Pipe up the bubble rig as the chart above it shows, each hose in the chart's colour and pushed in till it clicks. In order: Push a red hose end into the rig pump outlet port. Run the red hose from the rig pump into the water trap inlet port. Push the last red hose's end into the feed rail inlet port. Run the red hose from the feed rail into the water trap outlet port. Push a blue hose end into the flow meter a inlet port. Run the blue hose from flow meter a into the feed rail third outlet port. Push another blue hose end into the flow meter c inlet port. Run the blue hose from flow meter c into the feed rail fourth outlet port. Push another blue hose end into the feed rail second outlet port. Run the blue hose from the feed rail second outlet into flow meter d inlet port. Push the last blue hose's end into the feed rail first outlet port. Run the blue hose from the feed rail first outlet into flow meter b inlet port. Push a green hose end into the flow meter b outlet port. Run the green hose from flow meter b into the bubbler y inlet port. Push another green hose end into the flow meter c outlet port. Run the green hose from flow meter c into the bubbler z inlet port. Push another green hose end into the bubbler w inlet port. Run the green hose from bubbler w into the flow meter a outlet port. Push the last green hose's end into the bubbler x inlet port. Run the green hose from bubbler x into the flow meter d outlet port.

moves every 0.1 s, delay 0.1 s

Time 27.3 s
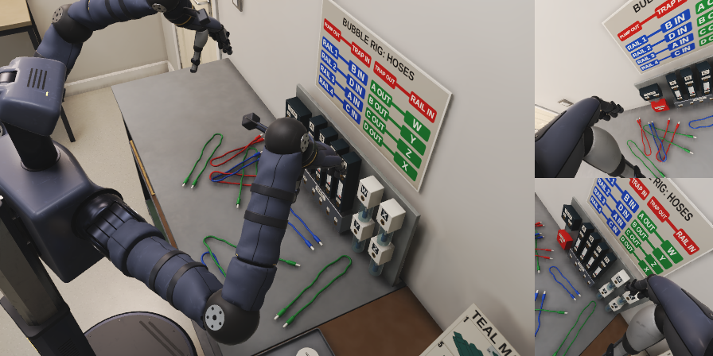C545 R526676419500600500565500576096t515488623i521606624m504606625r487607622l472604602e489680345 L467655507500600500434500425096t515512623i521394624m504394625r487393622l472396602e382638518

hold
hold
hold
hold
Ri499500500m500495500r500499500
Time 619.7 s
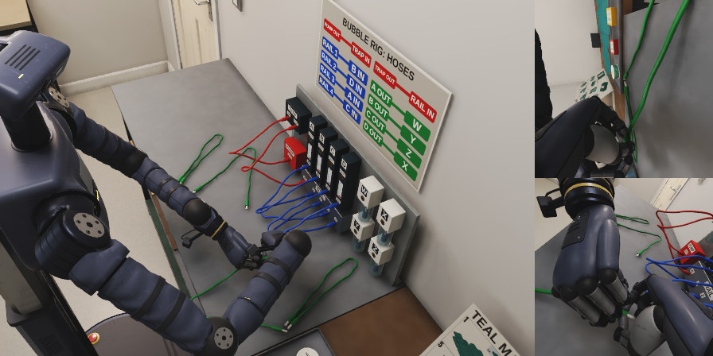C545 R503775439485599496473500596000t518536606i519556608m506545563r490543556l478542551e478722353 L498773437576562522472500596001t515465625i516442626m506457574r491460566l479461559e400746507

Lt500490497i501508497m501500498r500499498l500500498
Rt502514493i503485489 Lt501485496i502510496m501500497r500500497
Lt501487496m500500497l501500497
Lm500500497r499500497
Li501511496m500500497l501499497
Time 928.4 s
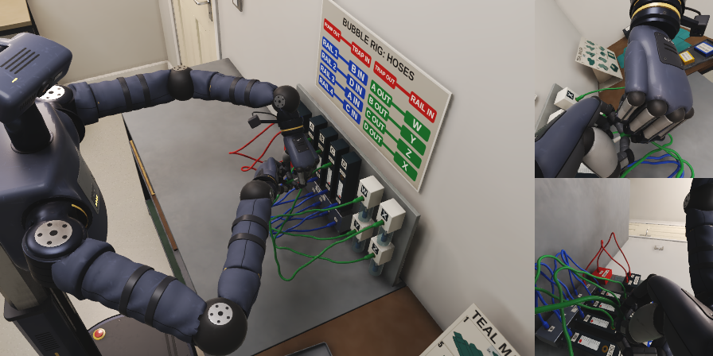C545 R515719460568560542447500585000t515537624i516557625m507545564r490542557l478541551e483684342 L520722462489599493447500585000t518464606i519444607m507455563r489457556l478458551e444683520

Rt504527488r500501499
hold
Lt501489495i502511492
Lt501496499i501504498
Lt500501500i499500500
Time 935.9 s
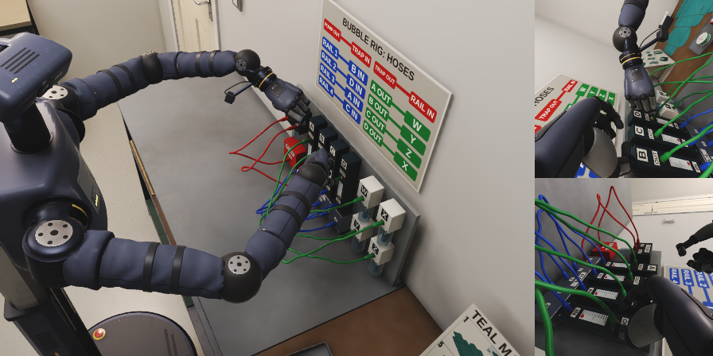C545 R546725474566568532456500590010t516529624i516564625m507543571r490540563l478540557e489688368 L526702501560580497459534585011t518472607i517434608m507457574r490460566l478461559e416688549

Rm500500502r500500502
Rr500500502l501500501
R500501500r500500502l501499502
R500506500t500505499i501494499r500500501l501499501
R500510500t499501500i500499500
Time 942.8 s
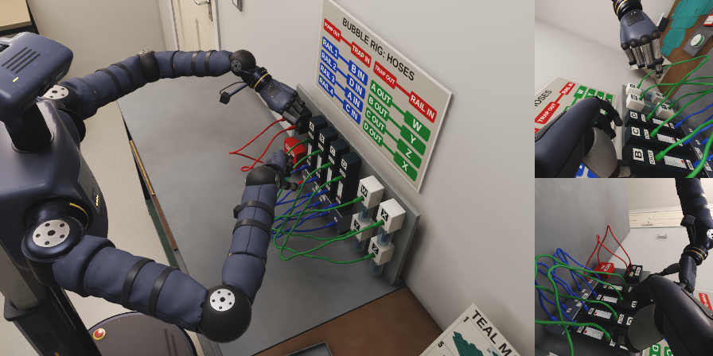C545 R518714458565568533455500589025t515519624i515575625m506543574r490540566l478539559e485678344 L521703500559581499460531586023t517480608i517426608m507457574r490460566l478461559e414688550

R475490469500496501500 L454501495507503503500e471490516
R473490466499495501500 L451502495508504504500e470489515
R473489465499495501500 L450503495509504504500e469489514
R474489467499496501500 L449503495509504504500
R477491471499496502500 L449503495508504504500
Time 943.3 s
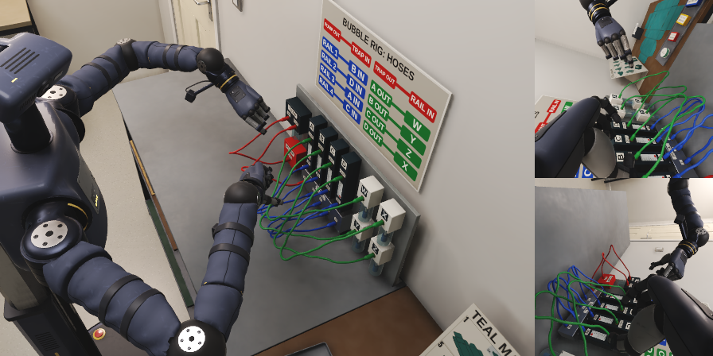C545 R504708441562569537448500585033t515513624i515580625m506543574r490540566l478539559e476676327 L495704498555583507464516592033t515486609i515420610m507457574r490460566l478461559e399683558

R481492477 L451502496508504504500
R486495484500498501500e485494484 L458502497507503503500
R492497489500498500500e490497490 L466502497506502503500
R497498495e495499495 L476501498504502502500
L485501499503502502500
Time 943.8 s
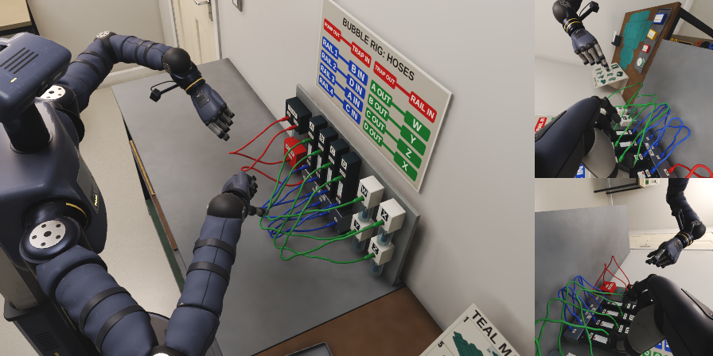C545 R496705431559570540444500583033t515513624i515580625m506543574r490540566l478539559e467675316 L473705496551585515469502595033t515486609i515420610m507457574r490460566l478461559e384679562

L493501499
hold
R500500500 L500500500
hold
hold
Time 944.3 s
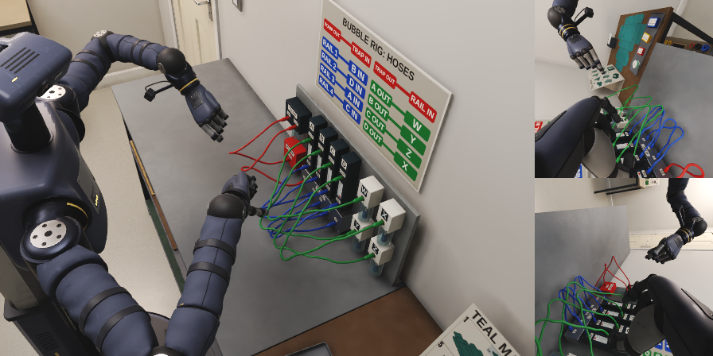C545 R496705431559570540444500583033t515513624i515580625m506543574r490540566l478539559e467674316 L470705496550585516470500595033t515486609i515420610m507457574r490460566l478461559e382679562

hold
hold
hold
hold
hold
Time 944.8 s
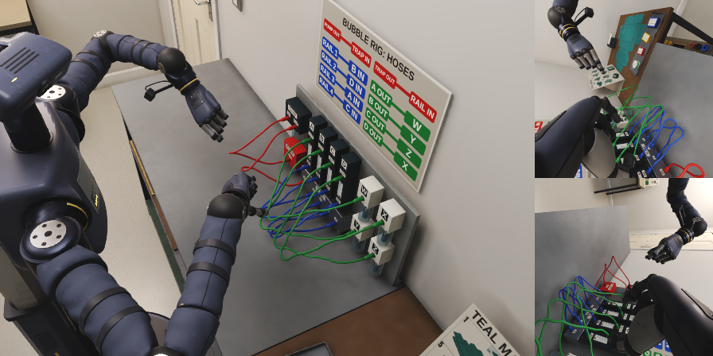C545 R496705431559570540444500583033t515513624i515580625m506543574r490540566l478539559e467674316 L470705496550585516470500595033t515486609i515420610m507457574r490460566l478461559e382679562

done
